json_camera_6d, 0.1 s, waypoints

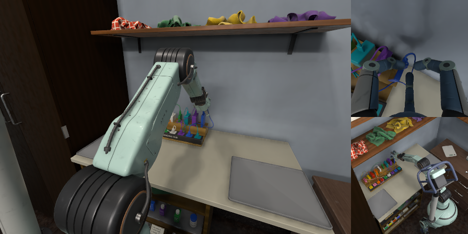R 189 -56 1028, 31 22 93, 94 7 -33, 20, tips 0 -19 133, 15 9 133, -15 9 132. Base. Camera 551, 0 -92 -40
{"arm": {"position": [0.189, -0.056, 1.028], "rotation": [0.138, -0.973, 0.185, 0.942, 0.071, -0.328], "gripper": 0.020, "thumb": [0.000, -0.019, 0.133], "index": [0.015, 0.009, 0.133], "middle": [-0.015, 0.009, 0.132]}, "base": [0.000, 0.000, 0.000]}

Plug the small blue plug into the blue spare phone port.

{"arm": {"position": [0.181, -0.066, 1.002], "rotation": [0.138, -0.973, 0.185, 0.941, 0.070, -0.330], "gripper": 0.020, "thumb": [0.000, -0.018, 0.133], "index": [0.016, 0.009, 0.133], "middle": [-0.014, 0.008, 0.132]}, "base": [0.000, -0.001, 0.000]}
